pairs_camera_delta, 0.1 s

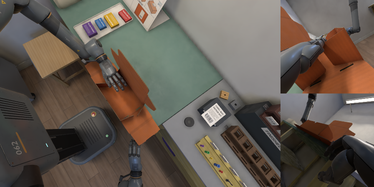R -37 302 834, 5 -68 73, -7 -73 -68, 43, tips 17 17 124, 26 76 125, 6 77 125, -15 76 121. L -163 -63 837, 18 63 76, -60 -54 59, 26, tips 51 -105 74, 33 -143 96, 6 -153 101, -22 -144 97. Base. Camera 1595, 6 -23 -97

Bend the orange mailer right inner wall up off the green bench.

R: position x=+0 y=-6 z=-12 rotation rx=-1.7 ry=-0.3 rz=-4.3 grip=+4 thumb thumb_x=+0 thumb_y=-2 thumb_z=+0 index index_x=+0 index_y=+2 index_z=+0 middle middle_x=+0 middle_y=+2 middle_z=+0 ring ring_x=+0 ring_y=+2 ring_z=+0 | L: position x=-4 y=+2 z=+15 rotation rx=+1.6 ry=+0.9 rz=+0.1 grip=+2 thumb thumb_x=+3 thumb_y=+1 thumb_z=+0 index index_x=+0 index_y=+0 index_z=+0 middle middle_x=+0 middle_y=-1 middle_z=+0 ring ring_x=+0 ring_y=-1 ring_z=+0
